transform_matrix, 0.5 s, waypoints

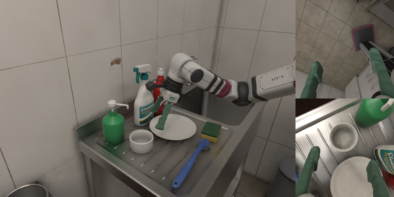R 494 -420 120, 37 -1 -93, 4 -100 3, 100. L 271 287 371, 0 0 -100, 0 -100 0, 100. Camera 594 198 499, -10 -89 -44, -99 10 1
right matrix: 0.926 0.044 0.375 0.494 0.051 -0.999 -0.008 -0.420 0.374 0.027 -0.927 0.120; gripper: 0.100
left matrix: 1.000 0.000 0.000 0.271 0.000 -1.000 0.001 0.287 0.000 -0.001 -1.000 0.371; gripper: 0.100

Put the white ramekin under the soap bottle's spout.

right matrix: 0.899 -0.001 0.438 0.514 -0.001 -1.000 0.000 -0.369 0.438 0.000 -0.899 0.103
left matrix: 1.000 0.000 0.000 0.271 0.000 -1.000 0.000 0.287 0.000 0.000 -1.000 0.371
